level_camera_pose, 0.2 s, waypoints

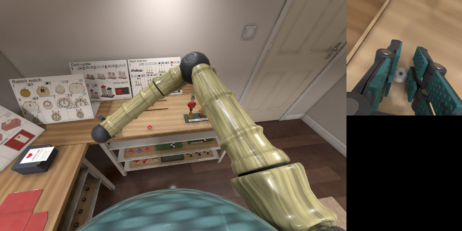R -371 609 505, -23 67 71, 95 1 30, 20. Base. Head -7 45. Camera 651, 0 71 71, 100 0 0
R407652376477567571595501530020 B500500500 E500500

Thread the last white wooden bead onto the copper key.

R407652376477568570595501530013
